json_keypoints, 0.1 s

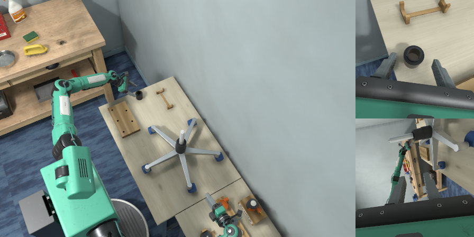R 568 -245 281, 1 97 -26, -1 -26 -97, 36. L 592 668 60, 60 -35 -71, -50 -86 0, 72. Base. Camera 182 -493 1781, 28 41 -87, 86 -51 4
{"right": {"points": [566.9, -360.9, 312.4, 568.4, -237.8, 308.1, 567.9, -252.2, 254.4]}, "left": {"points": [519.7, 710.0, 145.5, 569.0, 627.8, 59.9, 615.4, 707.6, 59.8]}, "base": [0.0, 0.0, 0.000]}

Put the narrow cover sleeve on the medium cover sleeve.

{"right": {"points": [567.2, -360.9, 312.2, 568.7, -237.8, 308.0, 568.2, -252.2, 254.3]}, "left": {"points": [531.8, 703.8, 116.1, 581.2, 621.8, 30.3, 627.5, 701.6, 30.3]}, "base": [0.0, 0.1, 0.000]}
